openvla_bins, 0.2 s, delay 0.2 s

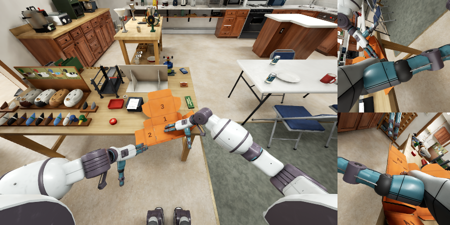R 93 139 839, 5 47 88, -100 -3 8, 119, tips 154 11 55, 33 175 123, 5 175 138. L -254 228 664, -42 18 89, -88 16 -45, 119, tips 154 -11 55, 37 -174 124, 11 -158 149. Base. Head 0 50. Camera 1535, 0 -64 -76

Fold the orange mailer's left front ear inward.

128 128 128 128 128 128 255 128 128 128 128 128 128 130 122 131 129 139 144 128 128 128 255 128 128 128 128 128 128 128 128 128 128 128 128 128 128
